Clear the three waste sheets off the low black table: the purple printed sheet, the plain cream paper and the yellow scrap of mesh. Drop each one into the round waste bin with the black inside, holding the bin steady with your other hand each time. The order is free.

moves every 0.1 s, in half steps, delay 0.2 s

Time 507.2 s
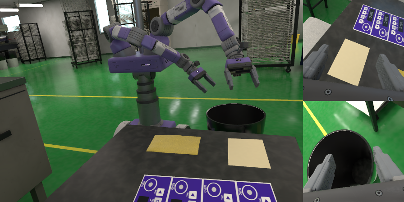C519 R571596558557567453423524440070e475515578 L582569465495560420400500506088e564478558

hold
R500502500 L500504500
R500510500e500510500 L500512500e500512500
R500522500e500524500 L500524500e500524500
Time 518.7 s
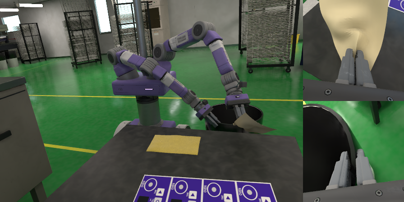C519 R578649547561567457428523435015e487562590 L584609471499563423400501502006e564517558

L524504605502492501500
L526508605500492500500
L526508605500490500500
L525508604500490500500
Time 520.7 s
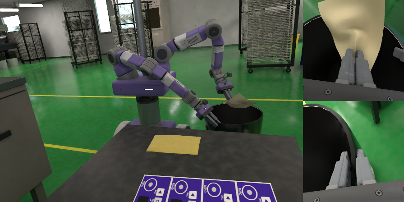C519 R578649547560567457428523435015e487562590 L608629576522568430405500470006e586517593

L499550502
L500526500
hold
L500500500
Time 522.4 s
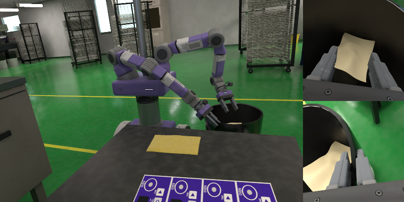C519 R578649547560567457428523435015e487562590 L608642577521571432405500470065e589530593

L497418490496500499500
L491408480496502499500
L483406466496506499500
L474414449496508499500
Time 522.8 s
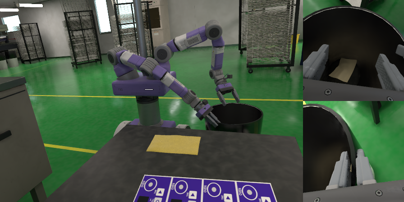C519 R578649547560567457428523435015e487562590 L607627575522569431405500470088e586518593

L465428434497510500500
L457444422497512500500
L451456417498512499500
L445466415500514500500
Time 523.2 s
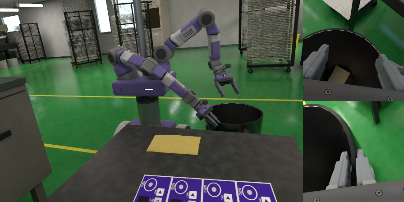C519 R578649547561567457428523435015e487562590 L601609563518567428403500476088e576500591

L443470414500514500500
L439474416500514500500
L435478418500514500500
L432482418497516500500
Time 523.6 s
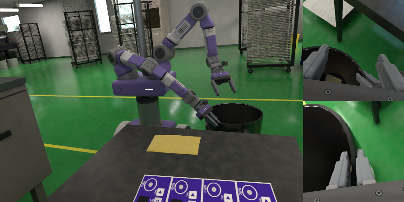C519 R578649547561567457428523435015e487562590 L589602545511567426401500486088e566491587

L430488421497516500500
L426492423500514500500
L423494424500514500500
L420498427500516500500
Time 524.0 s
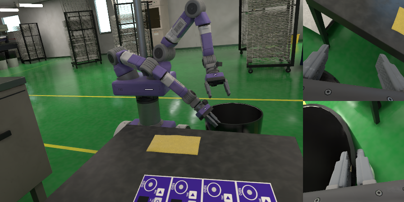C519 R578649547561567457428523435015e487562590 L574598528502566425400500497088e560487584

L419504431500516500500
L416510436500514500500e490516464
L413514439500514500500
L414518442497514500500
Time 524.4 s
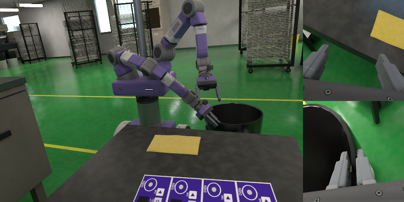C519 R578649547561567457428523435015e487562590 L556599512494566425400500509088e555487577

L409522444497514500500
L410524446500514500500
L410526452500514500500
L417528457500512500500
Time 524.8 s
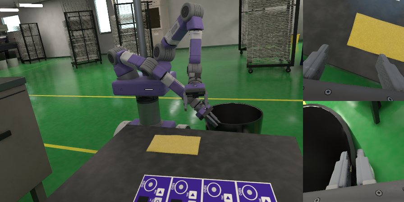C519 R578649547560567457428523435015e487562590 L537603499486565426402500519088e552493567

L425528463500512500500
L438522472500510500500
L457516481
L477510490499502502500
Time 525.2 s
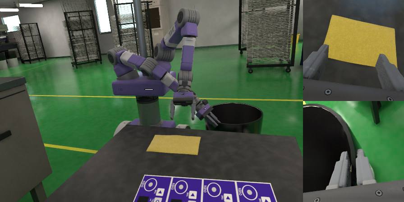C519 R578649547560567457428523435015e487562590 L519609490479566428404500528088e545499556

hold
hold
hold
L495512491
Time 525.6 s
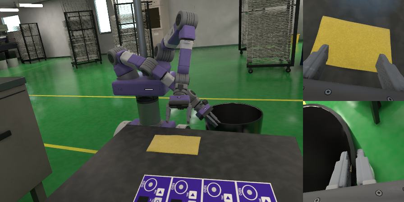C519 R578649547560567457428523435015e487562590 L515611488477565428405500530088e542502552

L491526480
L485540470
L483546466500498500500e488546467
L482550471e491550470
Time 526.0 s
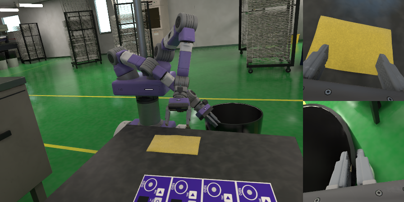C519 R578649547560567457428523435015e487562590 L514614485477565428405500530088e541505550

L487548477
L494544485
L496536492
L500522497
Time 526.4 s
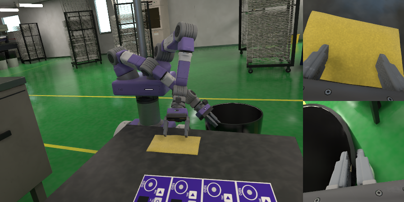C519 R578649547560567457428523435015e487562590 L510625479478565427404500529088e539515544

L500518503
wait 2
L499518504504500498490
L499518504504500498490
L500518503506500499490
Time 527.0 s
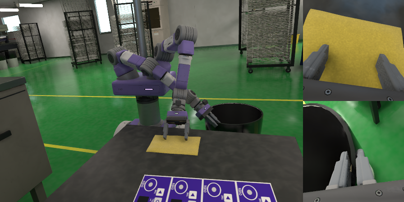C519 R577649547560567456427523435015e487562590 L510626478478563426404500529088e538519542

L502518504506500499490
L502518504504500498490
L501518506504500498490
L502518507506500499490
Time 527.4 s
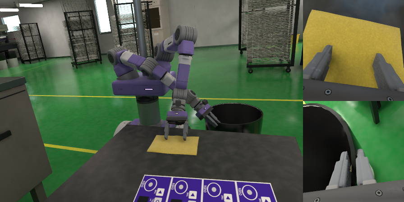C519 R577649547560567456427523435015e488562590 L510626478477563426404500529070e538519542

L503518505506498499490
L503518505504498498490
L502518507504500498490
L502518507507500498490
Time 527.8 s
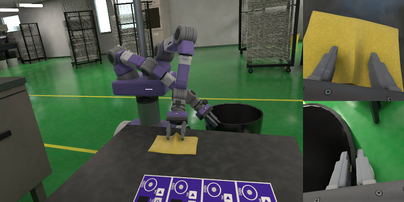C519 R577649547560567456427523435015e488562590 L510626478478563426404500529051e538519542

L503518505507500498490
L503518505506500499490
L505518504504500498490
L503518505504500498490
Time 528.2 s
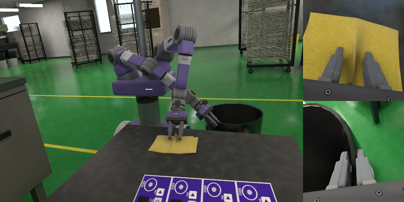C519 R577649547560567456427523435015e488562590 L509626478477563426404500529032e538519542

L503518505506500499490
L503518505506498499490
L503518505507498498490
L499518507506500499494
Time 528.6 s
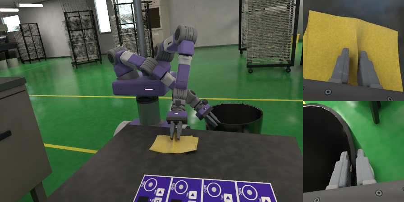C519 R577649547560567456427523435015e488562590 L510626478478563426404500529014e538519542

L499518507506502499495
L501520508506500499500
hold
hold
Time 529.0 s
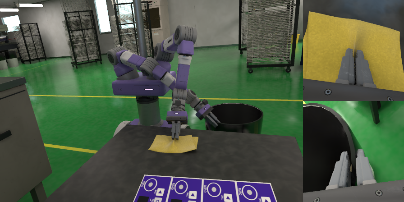C519 R577649547560567456427523435015e488562590 L510626478478563426404501529007e538519542

hold
L503500512
L505476517
L506442518
L507416523500500500500
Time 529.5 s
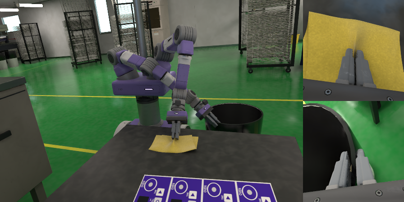C519 R578649547560567457427523435015e488562590 L510626479478564426404500529006e538518542

L513402526
L523400526500498500500e503410564
L540404527500496500500
L556414526499494502500
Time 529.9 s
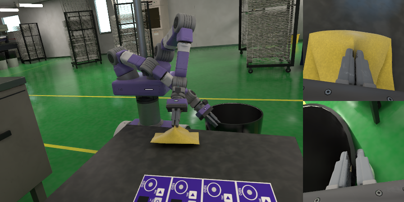C519 R578649547560567457428523435015e487562590 L512610484478565427404500529006e539502551

L578432524499492502500
L594450523500490500500
L601464524500488500500
L603472528500488500500
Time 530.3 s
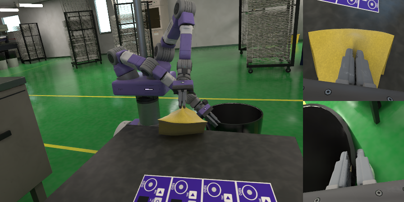C519 R578649547560567457428523435015e487562590 L524591489481564426403500524006e543487567

L604478534500488500500
L604482539500486500500
L602486545500486500500
L598490550500486500500
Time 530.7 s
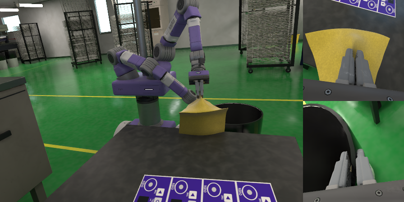C519 R578649547561567457428523435015e487562590 L546584496488564424401500515006e549482578

L595496557500484500500
L591500565500484500500
L587504571500484500500
L580508576500484500500
